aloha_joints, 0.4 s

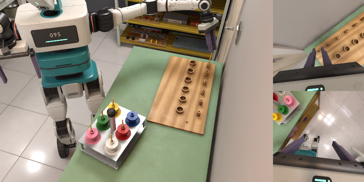R joints 131 41 -96 113 -53 97 -107, 341 -150 317, 0 0 -100, 0 -100 0, 128. L joints 101 120 -85 62 90 -79 -30, 135 839 150, 35 21 -91, 51 -86 0, 25. Torso joints 400. Base. Camera 1232 155 1055, -68 14 -72, 21 98 -1
[1.762, 2.100, -1.489, 1.075, 1.571, -1.372, -0.516, 0.19, 2.284, 0.713, -1.674, 1.971, -0.932, 1.698, -1.870, 1.00, 0.400, 0.000, 0.000, 0.000]

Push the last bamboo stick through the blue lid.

[1.770, 2.105, -1.509, 1.081, 1.575, -1.359, -0.517, 0.00, 2.284, 0.713, -1.674, 1.971, -0.932, 1.698, -1.870, 1.00, 0.400, 0.000, 0.000, 0.000]
